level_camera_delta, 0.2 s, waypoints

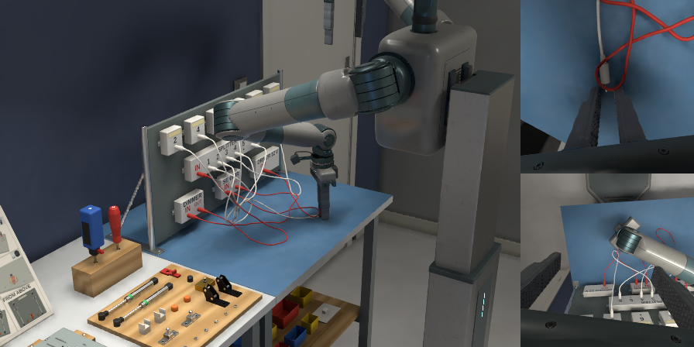R 241 442 2103, -1 100 1, -71 0 -71, 128. L 193 995 2060, 5 100 0, -20 1 98, 19. Base. Camera 1909, 0 38 92, 100 1 0

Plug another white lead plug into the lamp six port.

R500500500500500500500 L480500495500500500500 B500500500
